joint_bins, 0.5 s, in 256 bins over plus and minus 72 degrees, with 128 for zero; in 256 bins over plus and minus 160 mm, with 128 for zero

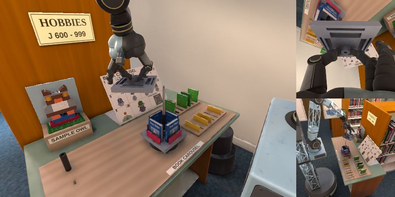R joints -22 11 0 122 -37 48 16, 590 82 338, 23 -38 -89, 86 51 0, 23, tips 0 -24 174, 30 95 176, 0 21 177, -30 98 175. Torso joints 550. Camera 182 450 499, 62 -66 -43, -74 -67 -5

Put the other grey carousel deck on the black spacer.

127 132 122 119 143 154 166 13 128 128 128 128 128 128 128 128 128 128 128 128 128
